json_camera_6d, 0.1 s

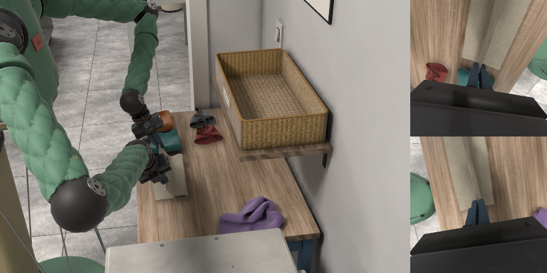R -140 147 1717, 32 45 83, 89 -45 -10, 3. L -171 34 1918, 44 76 47, -89 45 10, 4. Base. Camera 1871, -3 -85 -52
{"right": {"position": [-0.140, 0.147, 1.717], "rotation": [-0.328, -0.772, 0.544, 0.889, -0.447, -0.098], "gripper": 0.003}, "left": {"position": [-0.171, 0.034, 1.918], "rotation": [0.139, 0.463, -0.875, -0.889, 0.448, 0.097], "gripper": 0.004}, "base": [0.000, 0.000, 0.000]}

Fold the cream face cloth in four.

{"right": {"position": [-0.150, 0.160, 1.722], "rotation": [-0.351, -0.761, 0.545, 0.861, -0.491, -0.131], "gripper": 0.000}, "left": {"position": [-0.182, 0.045, 1.923], "rotation": [0.136, 0.466, -0.874, -0.861, 0.493, 0.129], "gripper": 0.006}, "base": [0.000, 0.000, 0.000]}
